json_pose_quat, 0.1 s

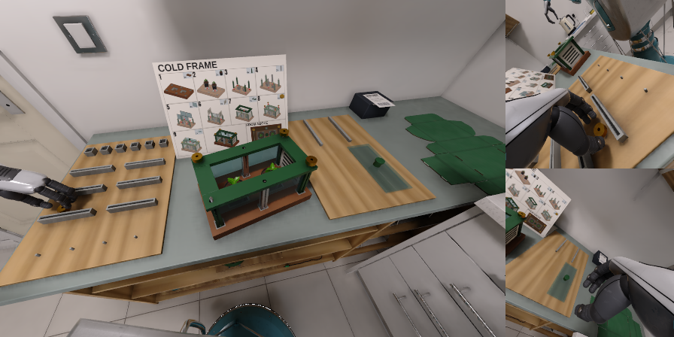R 433 -410 1113, 0 0 -100, 100 10 0, 33, tips 15 23 125, 24 71 125, 6 71 125. L 361 543 862, 1 0 -100, -27 96 0, 35, tips 15 -22 124, 24 -72 125, 7 -72 125. Base. Head 6 49. Camera 190 8 1256, 66 7 -75, 10 -100 0
{"right": {"position": [0.433, -0.410, 1.113], "rotation": [0.001, -0.673, -0.740, 0.000], "gripper": 0.033, "thumb": [0.015, 0.023, 0.125], "index": [0.024, 0.071, 0.125], "middle": [0.006, 0.071, 0.125]}, "left": {"position": [0.361, 0.543, 0.862], "rotation": [0.007, -0.135, 0.991, 0.000], "gripper": 0.035, "thumb": [0.015, -0.022, 0.124], "index": [0.024, -0.072, 0.125], "middle": [0.007, -0.072, 0.125]}, "base": [0.000, 0.000, 0.000], "head": [0.100, 0.851]}

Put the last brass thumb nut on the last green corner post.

{"right": {"middle": [0.007, 0.071, 0.125]}, "left": {"position": [0.358, 0.543, 0.851], "rotation": [0.006, -0.135, 0.991, 0.000], "gripper": 0.030, "thumb": [0.015, -0.026, 0.124], "index": [0.024, -0.069, 0.125], "middle": [0.007, -0.068, 0.125]}, "head": [0.102, 0.848]}
